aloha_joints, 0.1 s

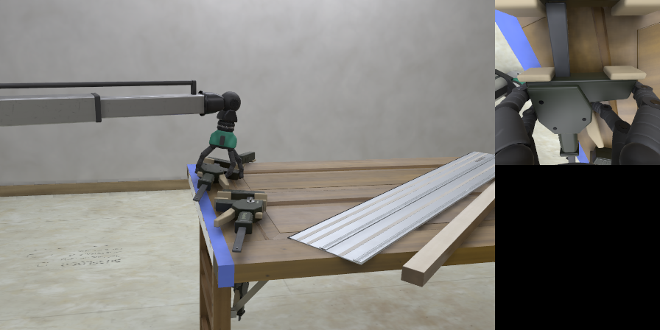R joints -59 291 309 -1 -100 30, 580 890 809, -8 -16 -98, 86 48 -15, 126, tips 19 -73 145, 18 82 141, -18 28 148, -18 -69 147. Torso joints 721. Camera 1513 -360 1254, -53 81 -26, 84 55 2
[-1.038, 0.291, 0.309, -0.018, -1.752, 0.522, 1.00, 0.019, -0.073, 0.145, 0.018, 0.082, 0.141, -0.018, 0.028, 0.148, -0.018, -0.069, 0.147, 0.721]

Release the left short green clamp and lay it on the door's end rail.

[-1.038, 0.290, 0.308, -0.014, -1.744, 0.521, 1.00, 0.019, -0.075, 0.146, 0.018, 0.084, 0.140, -0.018, 0.030, 0.148, -0.018, -0.071, 0.148, 0.720]
